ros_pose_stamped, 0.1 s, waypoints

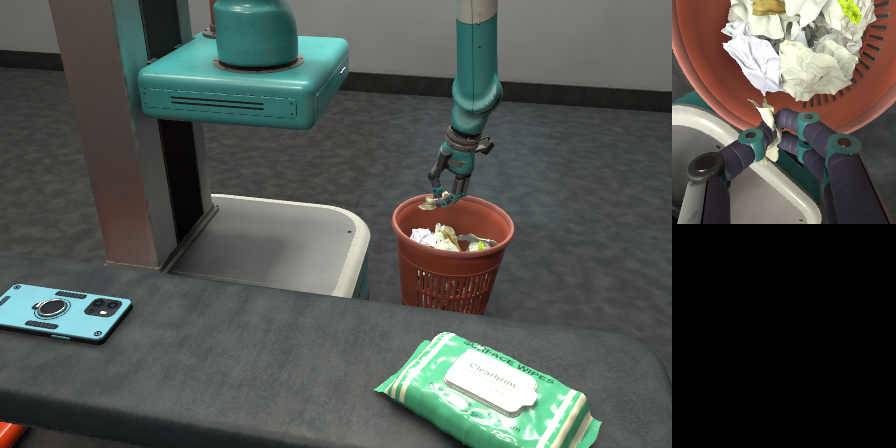R 377 99 339, -17 11 -98, 75 -63 -20, 0, tips 0 -11 121, 10 1 123, -10 1 122. Camera 388 -926 876, -18 84 -51, 98 21 0
pose: {position: {x: 0.3770, y: 0.0992, z: 0.3390}, orientation: {x: -0.900, y: -0.424, z: 0.052, w: 0.085}}
gripper: {position: 0.0000}
thumb: {thumb_x: 0.0000, thumb_y: -0.0111, thumb_z: 0.1213}
index: {index_x: 0.0097, index_y: 0.0013, index_z: 0.1226}
middle: {middle_x: -0.0097, middle_y: 0.0005, middle_z: 0.1221}

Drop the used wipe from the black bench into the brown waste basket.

pose: {position: {x: 0.3867, y: 0.1361, z: 0.2932}, orientation: {x: -0.894, y: -0.436, z: 0.046, w: 0.093}}
gripper: {position: 0.0002}
thumb: {thumb_x: 0.0000, thumb_y: 0.0119, thumb_z: 0.1083}
index: {index_x: 0.0097, index_y: -0.0165, index_z: 0.1117}
middle: {middle_x: -0.0097, middle_y: -0.0169, middle_z: 0.1123}
